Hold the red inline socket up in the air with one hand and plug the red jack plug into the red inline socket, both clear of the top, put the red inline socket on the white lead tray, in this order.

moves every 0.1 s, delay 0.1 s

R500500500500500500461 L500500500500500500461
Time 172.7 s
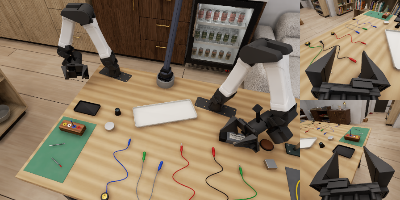C547 R405657428517522404403488480075 L569658345414535462464512593075

R504497497500499502500 L500500500498501499500
R510492493500497505500 L499501500496503497500
R519485488499494508500 L499501500493505495500
R528479483498492511500 L499502500491507492500
R535478477498490514500 L498503500489508491500
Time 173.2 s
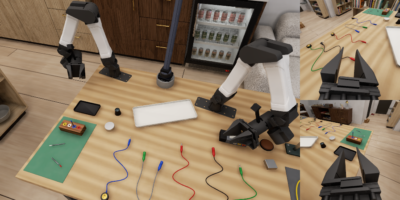C547 R413651423522524406407476472036 L569659345415538465473524593036

R539480474499489515500 L498504500488509490500
R542483473498489516500 L497504500486510489500
R541488476497489515500 L498504500485510489500
R541495476497488516500 L498504500485510488500
R541502475498488515500 L498504499486510488500
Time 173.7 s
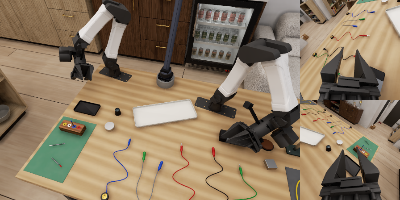C547 R433646410533530411425451456036 L567661345417546469494548588036

R542506475498488516500 L498504499486511488500
R541508476498488516500 L499504499486511489500
R539509476498489517500 L499504500487511488500
R539510475498489517500 L499504499488511488500
R539510474498489517500 L498505499488512487500
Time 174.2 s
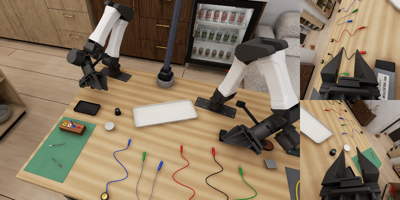C547 R451651399541538417450434445036 L566663345420554474518563576036

R539511474498489516500 L499505499489513487500
R539510474497489516500 L499505500490513487500
R538510474497489516500 L500504500491513487500
R537512474498489516500 L500504501492513486500
R537513475498489517500 L500504500493513485500
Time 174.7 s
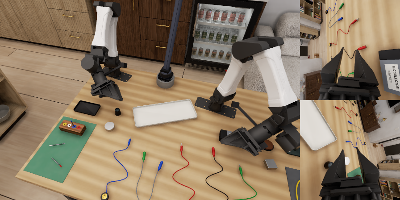C547 R471658387545550426486422439036 L566666346430569482550566557036

R536511475498490516500 L500505500494514485500
R536510475498489516500 L500506500495514485500
R534510475499489516500 L500507500496514486500
R534510475499489516500 L501506500496513485500
R533510478499489515500 L501505500496513485500
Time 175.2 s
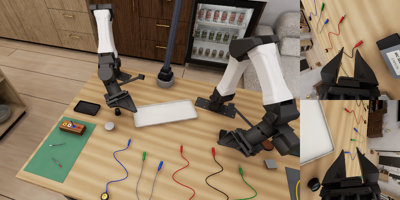C547 R488663375543560433520421442036 L566669346445583491576553538036

R532510480500489516500 L501505499497513485500
R529510482500489516500 L501505499498514485500
R529510481499489517500 L501505499498514485500
R527511482499488517500 L501506500498514485500
R527510482499488517500 L501506500498513485500
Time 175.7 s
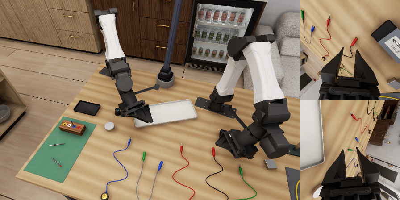C547 R502667366537570439552430451036 L566672346467594498593533516036

R526509483499488517500 L501506500499513485500
R526508483499488517500 L501506500499513485500
R525508483499488517500 L501505500498512486500
R525508483500488517500 L501504500498511487500
R525508483500488517500 L501504499499510489500
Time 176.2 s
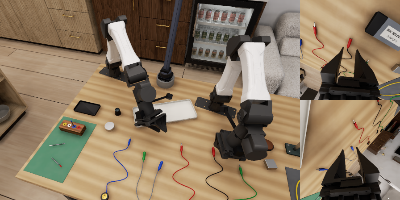C547 R514670357527579444578448465036 L567675347490599501599510496036

R524509484499488516500 L500503498499508491500
R523510486499489515500 L500502498499507493500
R521510488500490514500 L500502499499506494500
R519508490500491513500 L500502499499504496500
R515506492500493511500
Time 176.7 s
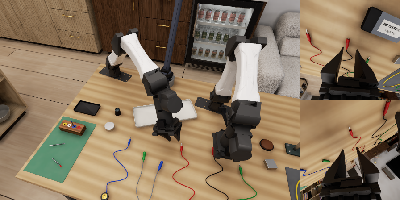C547 R524673350517583447593468480036 L567676346499600500599501487036

R512505494500494509500
R508504495500495507500
R505504498
R503503499
R501503500500499501500
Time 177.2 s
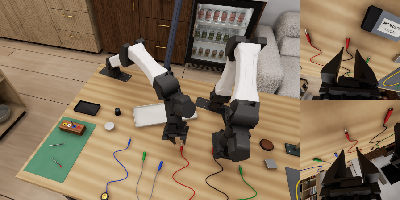C547 R527674348514584448596475485036 L567676346499600500599501487036

hold
hold
R504509500501499502500 L497507499501498498500
R507517500 L494513497502497497500
R507523500501498502500 L494518496502497497500
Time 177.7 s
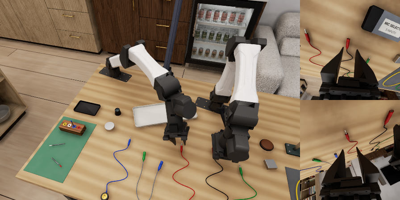C547 R529678348513585448596477487036 L565679345502600501599499489036

R504524502501498502500 L496520496501498498500
R502522500 L498519498
R500520500501500501489 L499518500501499499489
R500517500 L500514500
R502514502 L501511500
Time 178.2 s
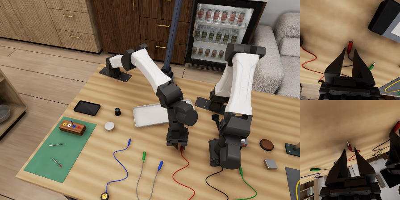C547 R529684348513585449597478487025 L565686344503600502600497491025

L500507501500500500500
R499514500 L500505501
hold
R502514502501499501493 L500505501500500499493
R501513501
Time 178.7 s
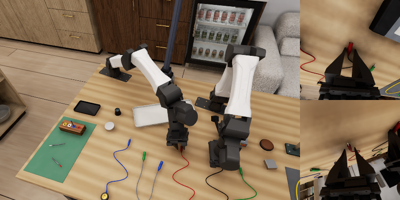C547 R530684348513585449597477488025 L565686344503600501600497491020

R499514500 L500505501501500500500
hold
hold
hold
R500513501501500501495 L500505501501500500495
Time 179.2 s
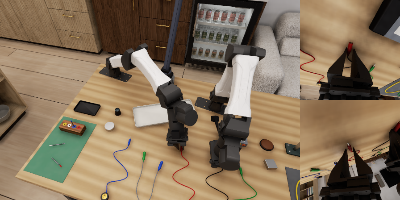C547 R530684348513584448597477488013 L565686344503600502600497492017

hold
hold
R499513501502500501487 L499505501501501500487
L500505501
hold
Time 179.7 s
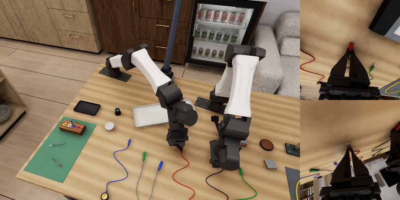C547 R530684348513584448597477488008 L565686344503600502600497491010

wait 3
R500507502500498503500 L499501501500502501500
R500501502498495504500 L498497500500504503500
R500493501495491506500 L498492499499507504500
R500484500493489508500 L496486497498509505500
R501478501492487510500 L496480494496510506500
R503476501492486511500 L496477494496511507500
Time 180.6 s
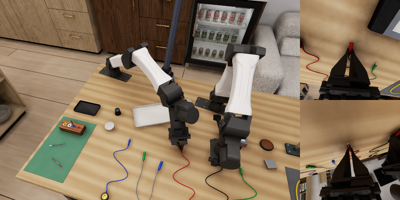C547 R530682348512582444599486501008 L564683344498600501598502482010

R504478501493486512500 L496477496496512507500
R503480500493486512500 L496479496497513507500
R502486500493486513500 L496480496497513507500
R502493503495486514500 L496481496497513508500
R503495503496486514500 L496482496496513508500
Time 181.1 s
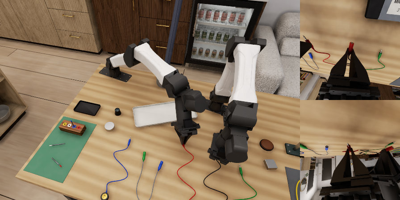C547 R531674349509578438595511528008 L562673342485599497590513459010

R503494502495486514500 L496484495496513508500
R503496502495486515500 L496484495497513508500
R503497503496486515500 L495485495497513508500
R503496503496486514500 L495485495497513507500
R503496503496486514500 L494487496497513507500
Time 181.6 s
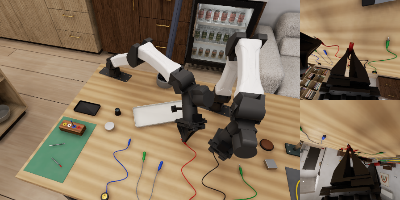C547 R532672350506575434581536547008 L560666340472596498577521440010

R503497503496486515500 L493487496497513508500
R503496503496486514500 L492489497497512508500
R503497503497486514500 L490490499497513508500
R503497503497486515500 L489491500497513508500
R503496502496486514500 L487492501497513508500
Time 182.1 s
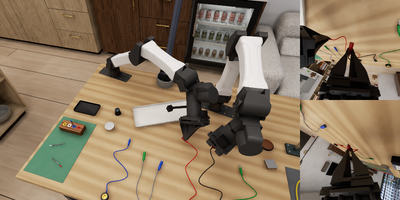C547 R533671352504573432559554560008 L556661339461592500561526425010

R503497503496486514500 L483493501497513507500
R503498504497486515500 L480494503497513507500
R504496503497486515500 L479494505497513508500
R504496503497486514500 L479495506497513508500
R503495503497486514500 L477495507497513508500
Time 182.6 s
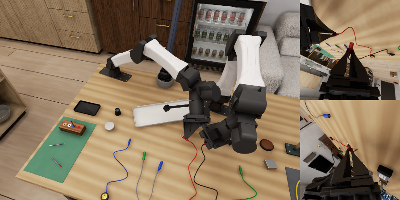C547 R535671353503570429525569568008 L547658341449586506537529412010

R503495503497485514500 L475496509497514508500
R503495503497485514500 L473497509496514508500
R503496503497486514500 L473499509496513508500
R503496502497486514500 L472499509497513508500
R503497501497486513500 L472499509497513507500
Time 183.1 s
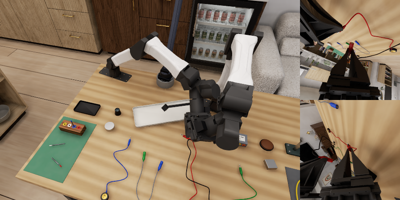C547 R536671354503568427494573568008 L536658345442580513515527405010

R503497501497486513500 L473499508497512507500
R502496501497487512500 L475500507498511507500
R502496500497488511500 L478500507498510506500
R501497499497489510500 L480500506498510505500
R500497497497490510500 L481499505498509505500
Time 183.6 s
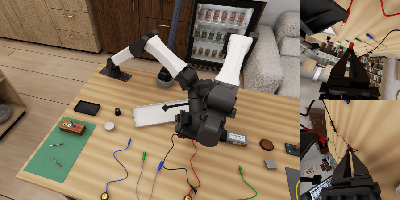C547 R537671354506566425462571559008 L523657349437574523492523403010

R499498496497491509500 L483499504498507505500
R499498495497491507500 L486498503499506504500
R497499494498492506500 L488499503499505503500
R495498492498493505500 L490500502499504503500
R494496493498494504500 L493500501499503502500
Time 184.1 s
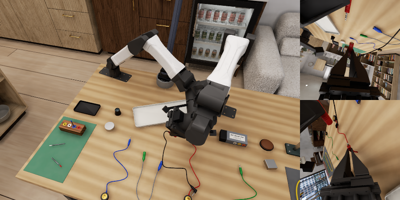C547 R535671352508564424445567550008 L517657351435571527482520404010

R493493495499496503500
R493491497499498502500
R494490499
R495493500
R498495500
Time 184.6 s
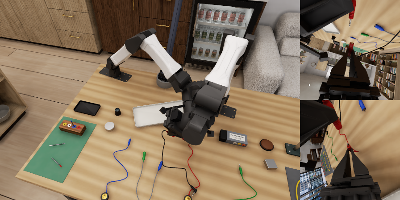C547 R532669350508564423441565548008 L516657351435571528481520404010

hold
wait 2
R494492495500500502500
R488488490500500503500
R488485490499500503500
R491486493499499502500
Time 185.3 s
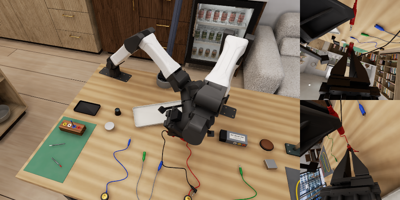C547 R529668348506564424439563548008 L516657351435571528481520404010

R493489497
R494492500500500500500
R495495501500500500500
hold
hold
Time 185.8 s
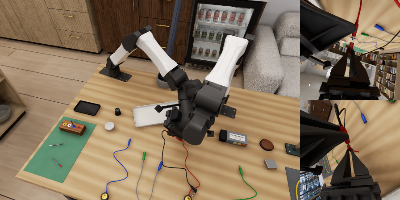C547 R526665348506565424437562548008 L516657351435571528481520404010

R499498499500500500500
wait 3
R497494499
R496491499498501499500
R496492499
R496495500500500500500
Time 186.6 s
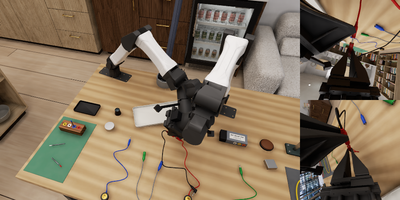C547 R525664348505564423438562548008 L516657351435571528481520404010

R497494500
R497494500
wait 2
L499500500
R496494499
hold
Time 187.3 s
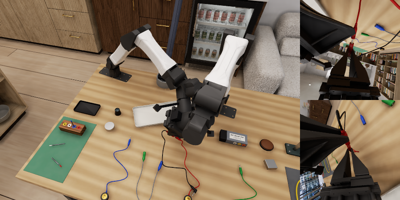C547 R525664348506565424437561548008 L516657351435571528481520404010

hold
R484481494494506501500 L511507500501499494500
R473470489491510502500 L521513501502498489500
R472469489490510502500 L521514502503498488500
R473469489 L520513501
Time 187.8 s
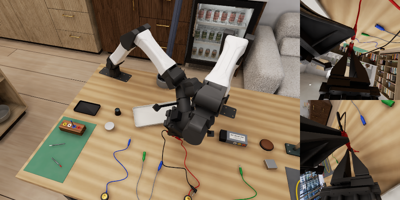C547 R524663348506564423437562547008 L517657350436571528481520404010

hold
hold
hold
R463458487487516502500 L529521504504497484500
R453446485483520503500 L537526507505496479500
R445436483480524504500 L545532509506496474500
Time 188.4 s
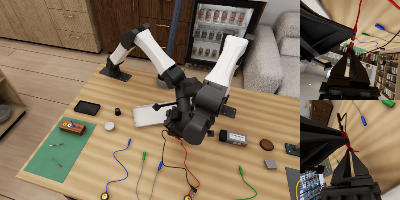C547 R524662347505563422438563547008 L518657350436572528482521404010

R437425481477527505500 L554537512508496469500
R427414480474532506500 L563540515509496464500
R418404479471535506500 L571543517510496460500
R418402479471535506500 L572543518510496459500
R421406480 L570541518510496461500
R432417481475529504500 L561537514509496466500
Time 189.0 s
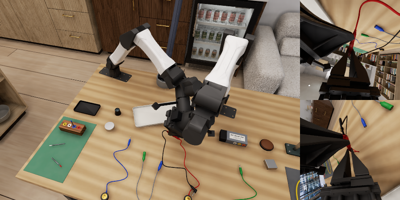C547 R522662347502562422439563548008 L518658351437573527482521404010

R444430481478524504500 L551533510508496472500
R455443482482519503500 L540528507506496478500
R464454483486515502500 L531523504505497483500
R466457483486515502500 L529522503505497484500
R466457483486515502500
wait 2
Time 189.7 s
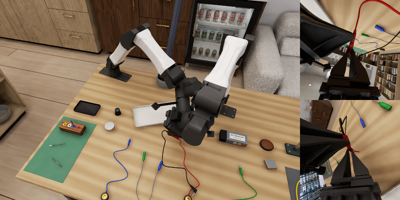C547 R523663348504564423438562548008 L517658350435571528481521404010

R478471487490510501500 L519513501502497489500
R490486492495504500500 L508505499501498496500
R501500499500499499500 L498497498499500502500
R510513505504496498500 L490490496498501507500
R512516506505495498500 L489488496498501507500
R509516505 L489489496498501507500
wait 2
R502508501502499499500 L496494497499500504500
R497502498500501500522 L500499498500499501500
R499501500500501500500 L500500499500499500500
R500502500
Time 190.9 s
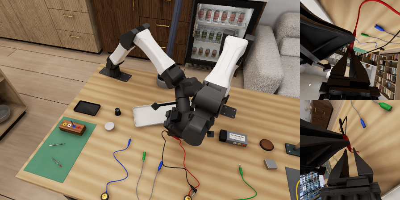C547 R523663348504563423438562548030 L517658350435571528482521404010

hold
R501500501500500499506
R504496509
R505492517
R500485526500501500500
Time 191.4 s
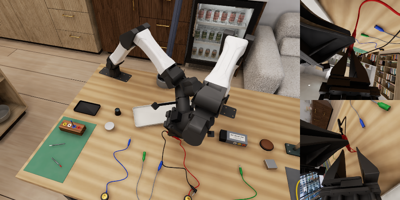C547 R524662351504564423439562548036 L517658350435571528482521404010

R490478530500503500500
R471474524500506500500
R456473515499508500500
R449474511500509500500
R446475509500509500500 L500500501499500500500
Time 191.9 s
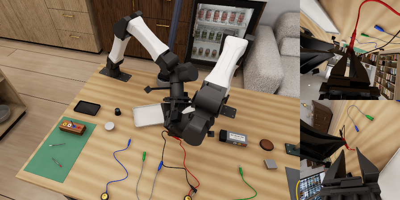C547 R510651360497563423444563554036 L517658350435571528482521404010

R445477507500510500500 L501502509498500498500
R444478507500510500500 L503504520498499494500
R443478507500510500500 L504507534497498490500
R441478508500509500500 L506509543496498487500
R443478507501509500500 L508513550495497485500
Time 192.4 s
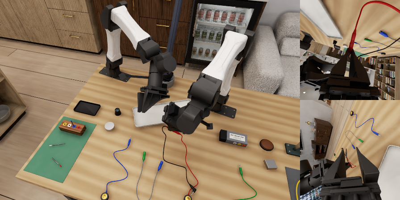C547 R480639363483563424454563562036 L519661364446581523486518403010

R445479506501509500500 L508517553495497483500
R451480504500508500500 L508518554495496482500
R458481504500507501500 L509517552495496482500
R466484504500505500500 L510516547494497483500
R474488503501504500500 L510516540495497484500
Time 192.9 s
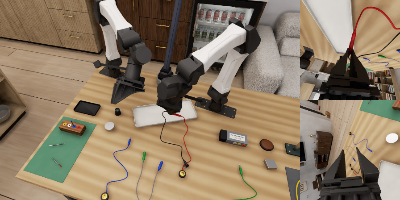C547 R459630365474563427462563568036 L522669389470595513496512401010

R484491502 L509518532495497486500
R493495501500501500500 L507520526496497486500
L506521517497498487500
L504521509497498488500
L503520503497498489500
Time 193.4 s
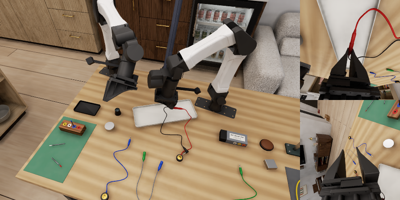C547 R456629365473564428463562569036 L525678398490599506501506400010

L501520499497498490500
L500517498498499492500
L499514498498499494500
L499511499499499496500
L499508499499499497500
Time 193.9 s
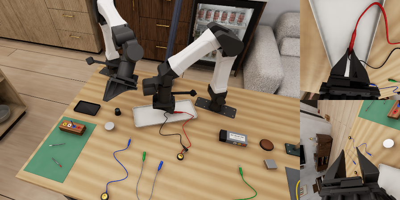C547 R456629365473564428463562569036 L525685397501600503504503400010

L499506499
L499504499
hold
L499504500
hold
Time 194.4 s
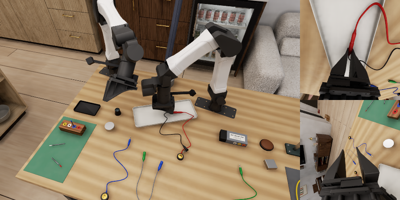C547 R456629365473564428463562569036 L525684397502600503504502400010

hold
hold
hold
L499504499499500499512
hold
hold
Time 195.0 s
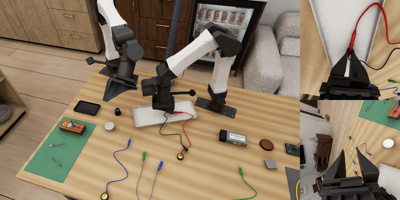C547 R456629365473564428463562569036 L525684397503600502504502400021

L499504499
L499500499
L500492499499500502500
L501481500499500505515
L503469500498499509500
